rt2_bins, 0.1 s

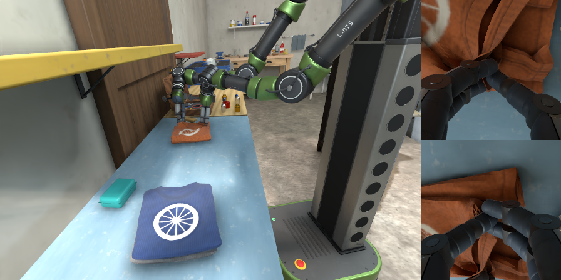R 599 -326 43, 3 28 -96, -25 -93 -28, 0, tips 0 -2 143, 12 0 144, -12 1 146. L 488 -276 42, 17 -4 -99, -12 -99 2, 0, tips 0 4 146, 12 -2 146, -12 -10 147. Base. Camera 596 661 389, -13 -89 -43, -98 17 -6

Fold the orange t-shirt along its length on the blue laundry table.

0 128 128 129 128 127 129 255 128 128 128 128 128 128 128 128 128 128 128 129 128 128 128 255 128 128 128 128 128 128 128 128 128 128 128 128
